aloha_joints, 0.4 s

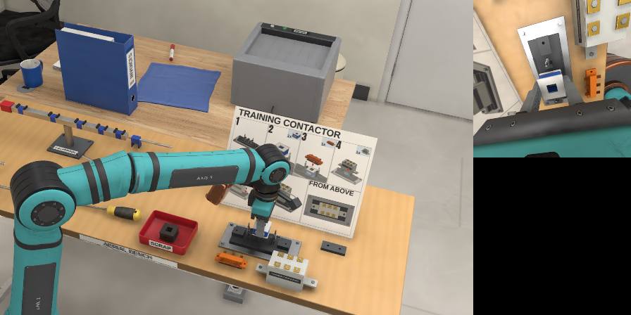R joints 41 6 97 0 77 -137, 552 -431 77, 0 0 -100, -99 -11 0, 42. Camera -531 -771 1230, 72 29 -63, 41 -91 6
[0.721, 0.100, 1.688, 0.001, 1.346, -2.398, 0.38]

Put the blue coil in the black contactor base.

[0.720, 0.103, 1.706, 0.002, 1.325, -2.397, 0.29]
